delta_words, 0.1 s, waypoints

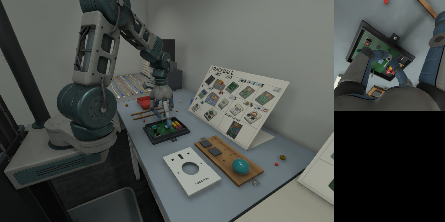R -30 353 671, 0 100 0, 96 0 29, 9, tips 0 -15 158, 117 0 144, 0 13 158, -120 0 142. Base. Camera 1224, -1 45 90, 100 2 0

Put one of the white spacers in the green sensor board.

R down 5 cw 1 close 9t500502499i500500500m500495497r499500500 B500500500
